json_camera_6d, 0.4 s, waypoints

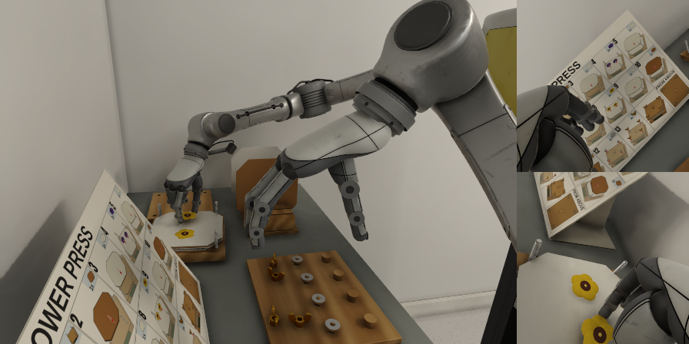R -182 108 857, -2 94 33, -48 28 -83, 27, tips 13 20 134, 17 77 135, 7 47 74, -11 44 65. L 61 68 402, -1 94 33, 100 0 5, 104, tips 9 10 133, 25 -112 135, 6 -113 135, -11 -113 131. Base. Camera 454, 2 -94 -33
{"right": {"position": [-0.182, 0.108, 0.857], "rotation": [0.878, 0.172, -0.447, -0.479, 0.282, -0.831], "gripper": 0.027, "thumb": [0.013, 0.020, 0.134], "index": [0.017, 0.077, 0.135], "middle": [0.007, 0.047, 0.074], "ring": [-0.011, 0.044, 0.065]}, "left": {"position": [0.061, 0.068, 0.402], "rotation": [-0.046, -0.332, 0.942, 0.999, -0.004, 0.047], "gripper": 0.104, "thumb": [0.009, 0.010, 0.133], "index": [0.025, -0.112, 0.135], "middle": [0.006, -0.113, 0.135], "ring": [-0.011, -0.113, 0.131]}, "base": [0.000, 0.000, 0.000]}

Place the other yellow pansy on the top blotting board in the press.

{"right": {"position": [-0.182, 0.110, 0.858], "rotation": [0.877, 0.173, -0.448, -0.480, 0.284, -0.830], "gripper": 0.028, "thumb": [0.013, 0.018, 0.134], "index": [0.016, 0.079, 0.136], "middle": [0.007, 0.047, 0.074], "ring": [-0.011, 0.044, 0.065]}, "left": {"position": [0.061, 0.068, 0.402], "rotation": [-0.046, -0.333, 0.942, 0.999, -0.004, 0.047], "gripper": 0.104, "thumb": [0.009, 0.010, 0.133], "index": [0.025, -0.112, 0.135], "middle": [0.006, -0.113, 0.135], "ring": [-0.011, -0.113, 0.131]}, "base": [0.000, 0.000, 0.000]}
